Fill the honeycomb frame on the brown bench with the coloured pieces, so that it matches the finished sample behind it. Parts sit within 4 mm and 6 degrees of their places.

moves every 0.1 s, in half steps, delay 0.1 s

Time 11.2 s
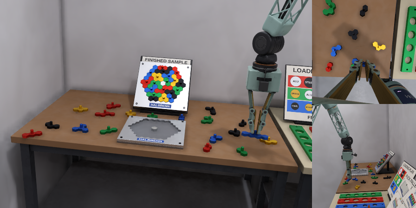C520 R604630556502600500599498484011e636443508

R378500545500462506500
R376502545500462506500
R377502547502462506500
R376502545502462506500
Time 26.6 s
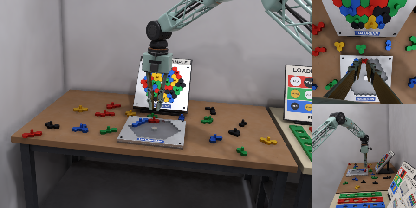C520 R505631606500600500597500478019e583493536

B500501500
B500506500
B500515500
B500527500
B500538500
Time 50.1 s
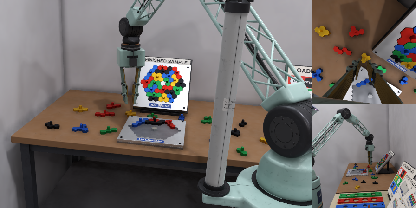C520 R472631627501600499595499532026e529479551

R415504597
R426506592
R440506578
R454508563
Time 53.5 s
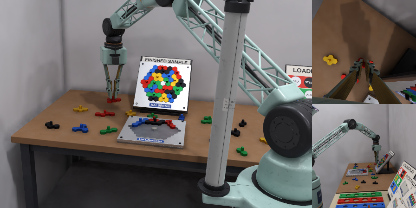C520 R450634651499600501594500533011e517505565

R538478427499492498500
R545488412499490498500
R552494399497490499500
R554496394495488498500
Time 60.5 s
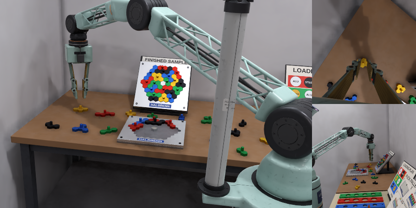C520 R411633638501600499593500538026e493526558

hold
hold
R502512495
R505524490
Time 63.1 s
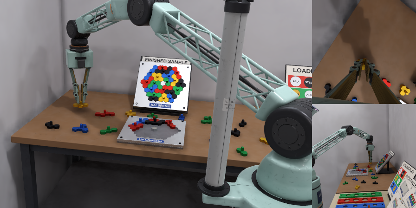C520 R412637635500600500593500537011e494521557

R558464471499516498500
R582478461499522498500
R598488453497526499500
R612494446497530499500
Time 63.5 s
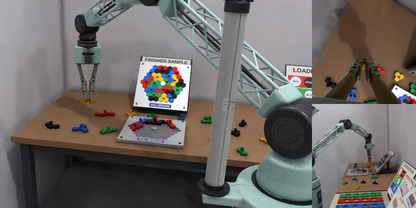C520 R425631628499600501597500525011e502504552

R620496443497532497500
R621496441496534495500
R622498443494534496500
R620498443494532496500
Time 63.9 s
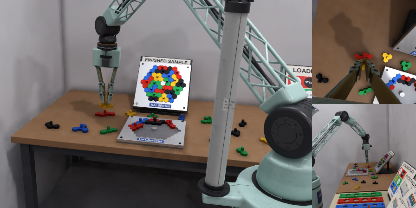C520 R449630617498600502600502502011e517482544

R622498443494532496500
R620498443496532495500
R621498445496532495500
R614498445496532495500
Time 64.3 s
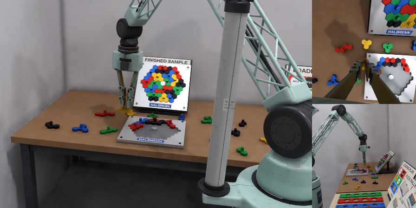C520 R474630605498600502598503479011e530467538

R606500450496530495500
R585508460496524495500
R568516470496518495500
R542516481496512495500
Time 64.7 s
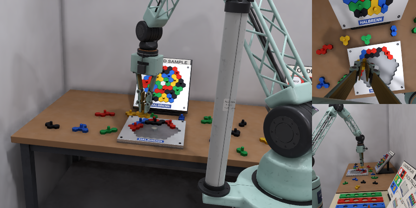C520 R495631595498600501592502460011e542458533

R524512490
R508508497
hold
hold
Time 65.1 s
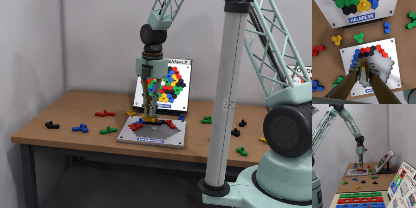C520 R499634593500600500590500457011e544457533

hold
hold
R500504500
R501508502500502500500
R501510502
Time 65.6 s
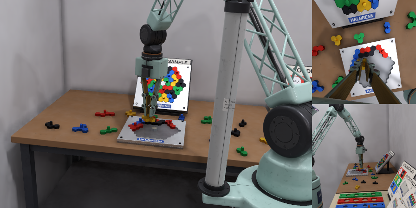C520 R499634593500600500590500457011e543457533

R500510500
R500510500
R500512500
R500512500
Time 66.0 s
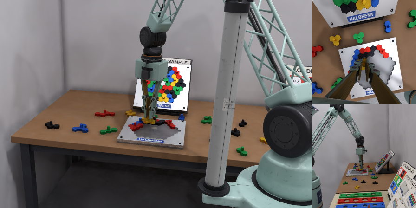C520 R499636593500600500590500456011e542459535

R500512500
R500512500
R500512500
R500512500
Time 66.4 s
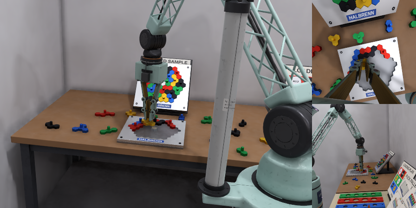C520 R499639593500600500590500456011e541460536

R500512500
R500510500
R500508500501500502500
R500506500
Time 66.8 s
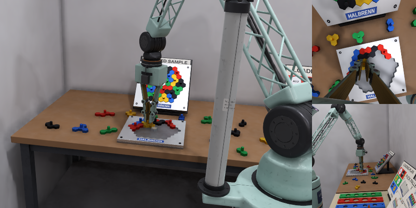C520 R499641593500600500590500456011e540461537

hold
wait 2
R500500500500500500510
R500500500500500500508
hold
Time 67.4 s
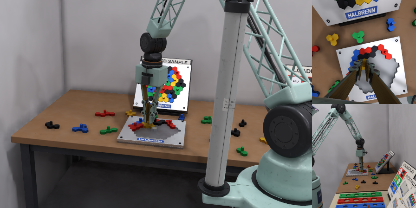C520 R499642593500600500590500456011e540462538

hold
hold
hold
R500486500
R500470500
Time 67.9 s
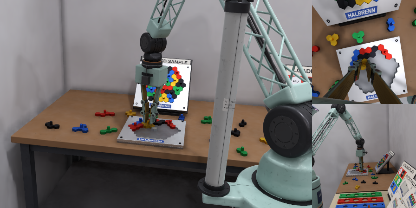C520 R499642593500600500590500456019e540462538

R499456498
R500456500
R500464500
R500474500
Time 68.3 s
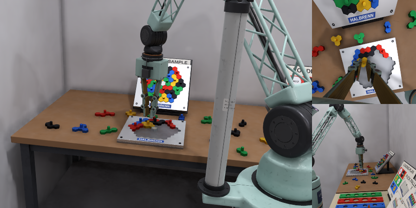C520 R499633593499600501590501456019e543458534

R500488500
hold
hold
hold
B500497500
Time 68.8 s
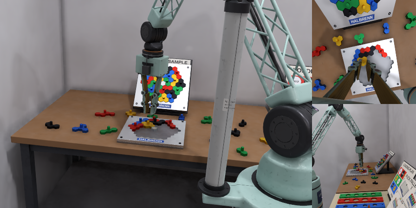C520 R499631593500600500590501456019e545456532

B500488500
B500474500
R502498499500500500500 B500461501
B500450501
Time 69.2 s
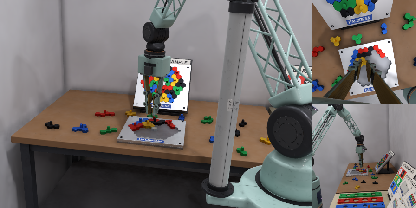C520 R503631593500600500590500456019e549456532

R500500500 B500443501
B499439501
B499439501
B500442501
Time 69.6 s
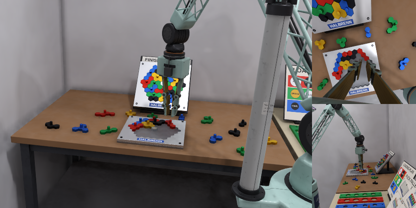C520 R525631590500600500590500456019e571456529

B500449500
B499458500
B499471500
B500485500
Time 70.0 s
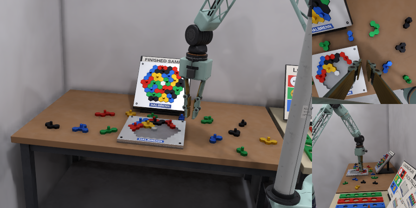C520 R547631588499600500590501456019e593456527

hold
hold
hold
hold
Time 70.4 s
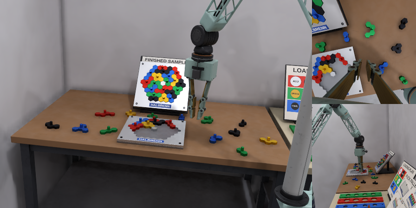C520 R550631587500600500590500456019e596456526

hold
R502500499500500500507
R505500496
R513500489
